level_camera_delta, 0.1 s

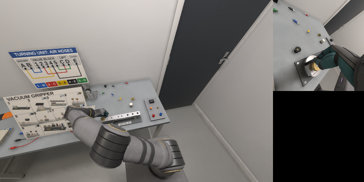R -231 583 306, 1 100 0, 79 0 61, 0, tips 22 43 99, 16 47 104, 4 51 106. Base. Camera 1518, 0 72 69, 100 0 0

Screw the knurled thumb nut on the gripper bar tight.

R500487492500500500507t492483504i501507500m499505499 B500500500
